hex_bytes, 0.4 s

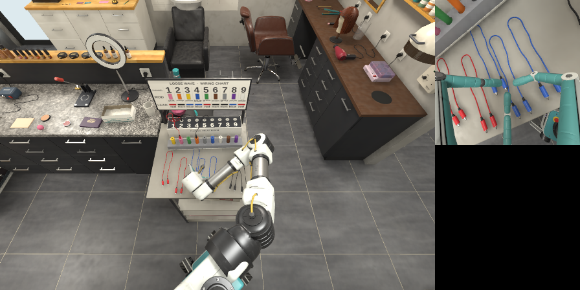R -127 1116 462, -1 90 45, 47 40 -79, 24, tips 0 -18 168, 17 9 168, -16 9 168. Base. Head -42 57. Camera 2044, 0 85 53, 100 0 0

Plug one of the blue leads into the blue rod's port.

7FE81780D7F07F27FEDBE800800800800800800800800800800800800800800
